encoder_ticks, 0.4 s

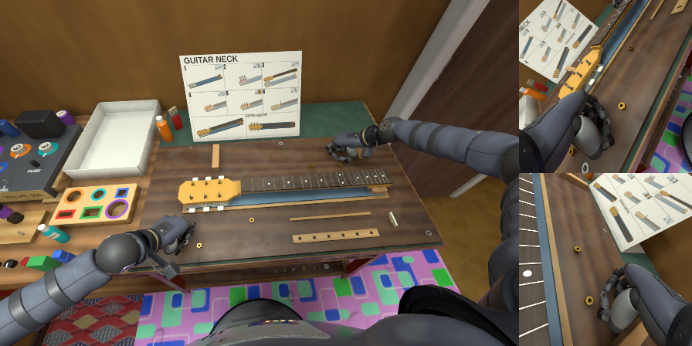R joints 69 55 -101 65 126 -31 -56, 595 -376 859, 0 0 -100, 76 65 0, 3, tips 18 34 106, 19 58 108, 6 44 65, -10 41 58, -22 41 52. L joints 9 56 -50 127 23 -51 30, 368 165 858, 0 0 -100, -83 56 0, 3, tips 18 -33 106, 19 -59 108, 7 -43 65, -10 -41 58, -21 -41 52. Torso joints 788. Base. Head -9 54. Camera 122 -12 1491, 58 -9 -81, -16 -99 0
2830,2675,901,2785,3485,1695,1408,3,18,34,106,19,58,108,6,44,65,-10,41,58,-22,41,52,2151,2682,1478,3489,2307,1462,2389,3,18,-33,106,19,-59,108,7,-43,65,-10,-41,58,-21,-41,52,788,0,0,2048,1946,2663

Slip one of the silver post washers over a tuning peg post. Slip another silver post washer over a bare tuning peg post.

2914,2713,834,2877,3440,1708,1499,0,18,36,105,19,54,106,6,45,64,-10,41,58,-21,41,52,2202,2688,1493,3522,2366,1408,2381,0,18,-37,104,19,-55,106,7,-44,64,-11,-42,57,-21,-41,52,789,0,0,2048,1946,2663
